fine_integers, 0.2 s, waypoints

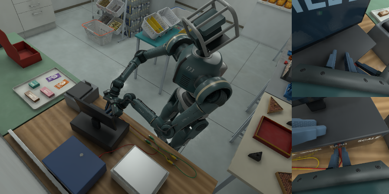R 553 -93 51, 47 45 -76, 70 -71 1, 11. L 568 -19 100, 73 -1 -69, -2 -100 0, 24. Base. Camera 614 706 1080, -26 -63 -74, -95 28 10
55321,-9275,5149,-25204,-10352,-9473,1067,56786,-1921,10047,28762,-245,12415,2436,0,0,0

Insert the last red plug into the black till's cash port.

56703,-7870,5577,-24968,-10245,-9799,0,56865,-1560,8574,28960,-201,11965,2436,3,2,3
